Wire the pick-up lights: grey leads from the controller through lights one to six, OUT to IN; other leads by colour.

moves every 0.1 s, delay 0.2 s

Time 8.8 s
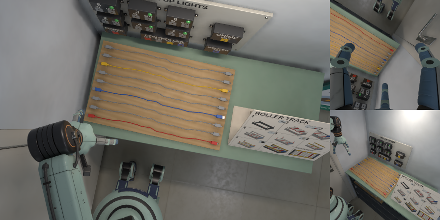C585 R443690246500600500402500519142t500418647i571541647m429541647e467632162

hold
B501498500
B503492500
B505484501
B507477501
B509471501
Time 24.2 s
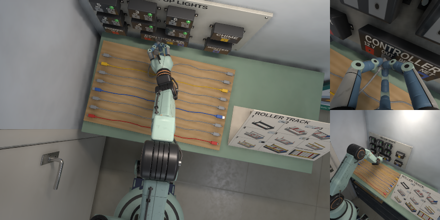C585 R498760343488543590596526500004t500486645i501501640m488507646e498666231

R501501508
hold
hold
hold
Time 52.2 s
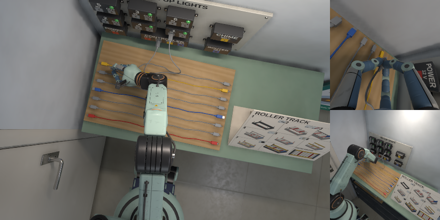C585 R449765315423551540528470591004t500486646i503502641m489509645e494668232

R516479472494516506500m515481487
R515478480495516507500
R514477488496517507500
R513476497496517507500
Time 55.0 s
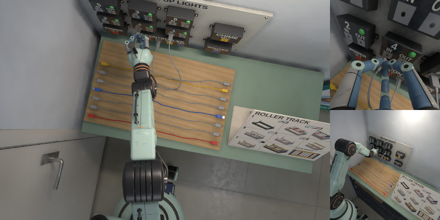C585 R477735343488537592597526502004t500486646i501501641m488507646e488654220

R501500504
R501500503t499516490i501500500m515480486
R501500503t499516491
Rt499516491i501500501
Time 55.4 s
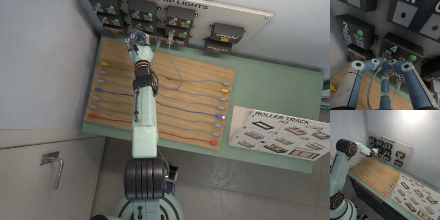C585 R477735345486538591596526504004t500486645i502502641m488508646e489655221

Rt499517491
Rt499516492i491495494m515482488
hold
Rt499516491i497498497m514481487
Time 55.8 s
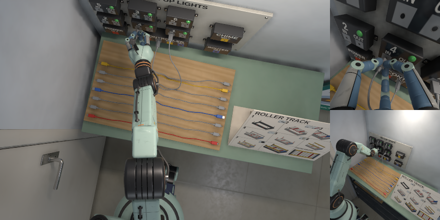C585 R477735346486538591596526504005t500486645i503502641m488508645e489655221

R501501504501501500500t499517490i498499498
R501501505501502500500t499517491i499499499
R500501506t499517491
R500502507t499517491
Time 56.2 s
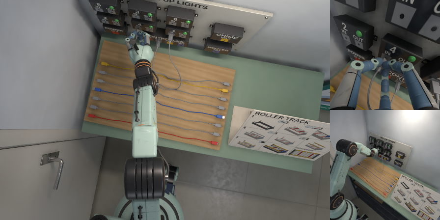C585 R477735346487538592597526503003t500485645i501501640m488507645e489655221

R501502508501500500500t499517491
R501501508t499517491
R501501509t499517491
R501502510t499517491
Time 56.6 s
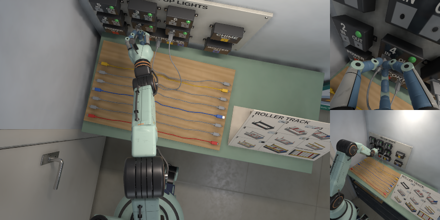C585 R477735347487537592597526503004t500486645i501501640m488507645e489656222

Rt499517491m515482488
Rt500516493i493496495m520489489
hold
hold
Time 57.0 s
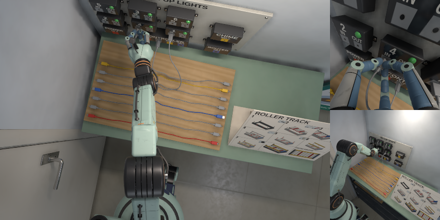C585 R477735347487537592597526503004t500485645i501501640m487506645e489656222

R501502503
R500501499t500515491i495497497m518486487
hold
hold
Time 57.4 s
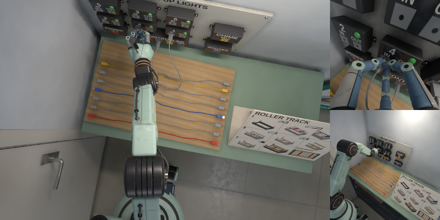C585 R477735347487537592597526503003t500486646i500501639m490509645e489656222

Rt500513493i496497498m515485489
Rt500510495i500499500m510487491
Rt500507496m509491494
Rt500503499i500499500m503496498
Rt500499500i501501500m499501500
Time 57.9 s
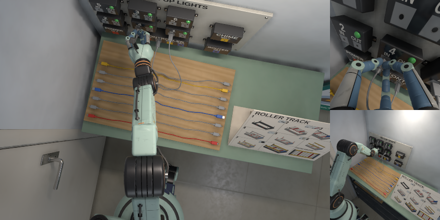C585 R477735347487537592597526503003t500486645i501501639m490509645e489656222

Rt500497500i502502500m497502500
Rt500496500i504503501m497502500
R500500500
Rt500499500i502501500
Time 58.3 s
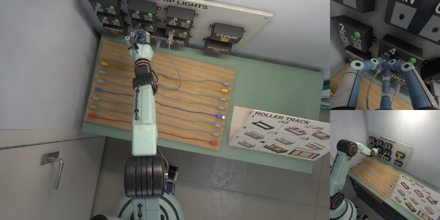C585 R477735347487537592597526503006t500484646i502501639m488511646e489656222

Rt500499500i506503502m498500500
Rt500499500i509505504m497499500
Rt500498501i511506506m497499501
Rm497499501
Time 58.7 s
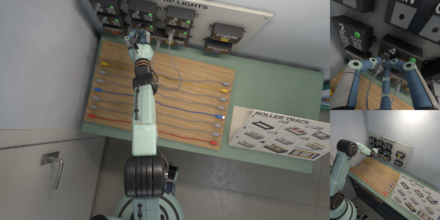C585 R477735347487537592597526503013t500482646i505504640m486512646e489656222

R499501498500500498500i506503503
R499502495500499496500t500499500
R498502492501497494500
R498503491501497493500
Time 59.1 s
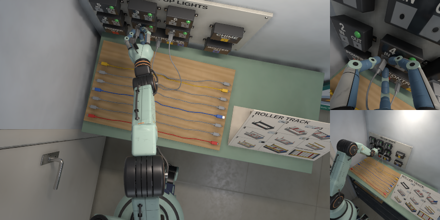C585 R477735347488537592597525503023t500480647i516509646m483511647e489656222

R498503492501498494500
R498503494501498495500i501500500
hold
hold
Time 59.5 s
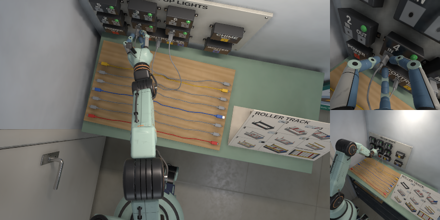C585 R477736344488537592598517506025t500479646i517510646m482511647e488655220

hold
R500500500500501501500t500505500i496498500m504497500
R499499500500501503500
Rt500505500i496498500m504497500
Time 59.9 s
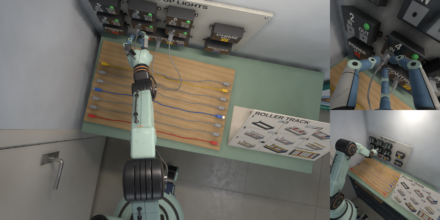C585 R476736343488537592599513508025t500479646i518510646m482511647e488654220

Rt500505500i496498500m505497500
Rt500505500i496498500m505498500
Rt500505500i496498500m505497500
Rt500504500i496497500
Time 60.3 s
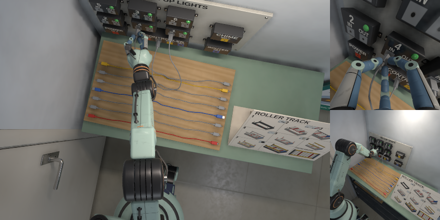C585 R476736343488536592598516507015t500485647i514508647m487508647e488654220

R500500500t500503498i496498498m505497497
Rt500505497i494497496m507495495
Rt500507497i493496496m509494495
Ri495497498
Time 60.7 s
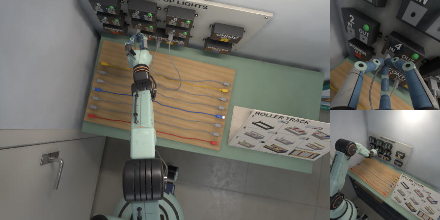C585 R476736343488536592598516507006t500489647i509505646m490506647e488654220

Rm508495496
hold
R500497501
R501494502
hold
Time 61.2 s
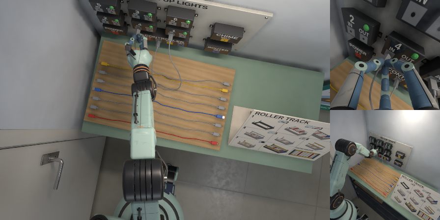C585 R476736342488536592598516507002t500490647i506504644m491506647e488654220

R501497504
R500499505
R500499506
R501499507
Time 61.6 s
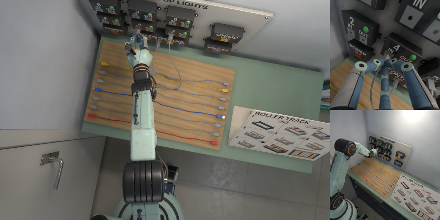C585 R476735342488537592599516507002t500490647i504503644m489505647e488654219

R501499508
hold
hold
hold
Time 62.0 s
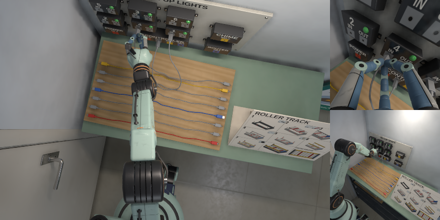C585 R476734343487537592599516507002t500489647i504503644m488505647e488654220

hold
hold
hold
hold
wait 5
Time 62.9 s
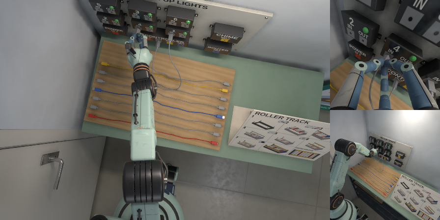C585 R476734343487537592598516507002t500489647i504503644m488505647e488654220

hold
R501499506
R502499507
R502499508
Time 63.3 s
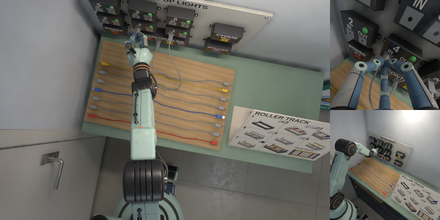C585 R476734343487537592598516507002t500489647i504503644m488505647e488654220

R501500508
R502499509501501500500
R502499510
hold
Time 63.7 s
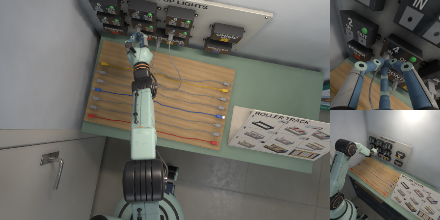C585 R476734344487537592598516507002t500489647i504503644m488505647e488655220

hold
R501500504
R500500499
R499500498
hold
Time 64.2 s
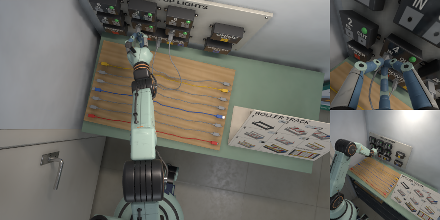C585 R477734344488537592599516507002t500489647i504503644m488505647e488654220

R500500499500500500500t500506497i497498498m511494495
R500500500t500507496i496497497m512493494
Rt500508496i495496497m512493493
Ri496497497
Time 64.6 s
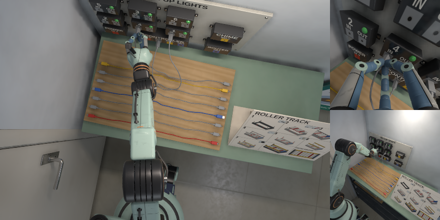C585 R476734343488537592599516506001t500490646i504503644m490506647e488654220

Rt500507497m511493494
Rt500505497i498498498m509494494
R500499501t500498499i504502501m502498497
R500499499t500491500i512506503m494503499
R501497495t500489501i514507503m492505500
R501496489t500490501m490505501
R502494482m494503501
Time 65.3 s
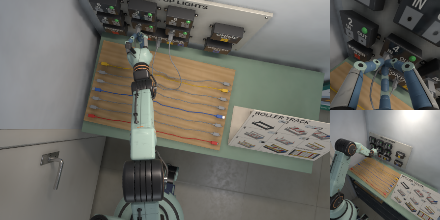C585 R476734343488537592599516506005t500488646i507505644m490506646e488654219

R502493476t500498500m498501500
R501492471
R506496471499503499500
R515503477498509497500
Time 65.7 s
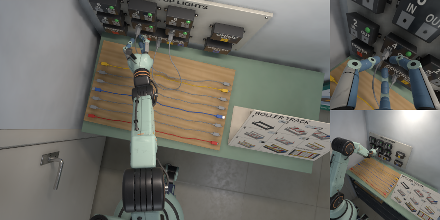C585 R477732336488537592599516507026t500479647i518510646m482510647e489649214

R523508482497513496500
R527510482496516495500
R530511480496517494500
R531512479495518494500
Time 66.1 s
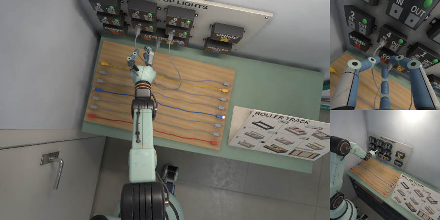C585 R483732325500539592599512495026t500478647i518510647m482510646e489645207

R531512480494518495500
R532512482494518496500
R532513484494518496500
R532514485494518496500
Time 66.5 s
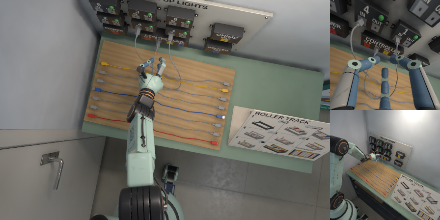C585 R498737316527544586595503469026t500478647i518510647m482510646e488644205

R533514487493518497500
R533514490493518498500
R533513493493518498500
R533515495493518498500
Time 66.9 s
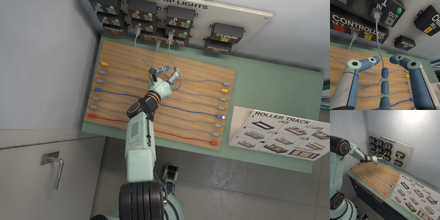C585 R513743309550550571584494445026t500478647i518510647m482510646e488645208

R533515497493518499500
R533515499493518499500
R533515501493518500500
R533516503493518501500
